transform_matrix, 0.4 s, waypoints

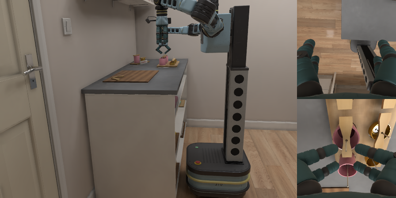R 436 -633 924, 0 0 -100, -100 7 0, 24, tips 19 -20 109, 19 21 109, -19 20 109, -19 -21 109. L 349 289 1095, 0 0 -100, 0 -100 0, 112, tips 19 66 131, 19 -66 131, -19 -66 131, -19 66 131. Base. Camera 204 1736 1171, 16 -95 -27, -99 -15 -4
right matrix: -0.067 -0.998 -0.001 0.436 -0.998 0.067 -0.001 -0.633 0.001 0.001 -1.000 0.924; gripper: 0.024; thumb: 0.019 -0.020 0.109; index: 0.019 0.021 0.109; middle: -0.019 0.020 0.109; ring: -0.019 -0.021 0.109
left matrix: 1.000 0.000 -0.002 0.349 0.000 -1.000 0.001 0.289 -0.002 -0.001 -1.000 1.095; gripper: 0.112; thumb: 0.019 0.066 0.131; index: 0.019 -0.066 0.131; middle: -0.019 -0.066 0.131; ring: -0.019 0.066 0.131
base: 0.000 0.000 0.000

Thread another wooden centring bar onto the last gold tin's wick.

right matrix: 0.003 -1.000 -0.002 0.439 -1.000 -0.003 -0.002 -0.611 0.002 0.002 -1.000 0.956; gripper: 0.025; index: 0.019 0.020 0.109
left matrix: 1.000 0.000 -0.001 0.349 0.000 -1.000 -0.001 0.290 -0.001 0.001 -1.000 1.095
base: 0.000 0.000 -0.001
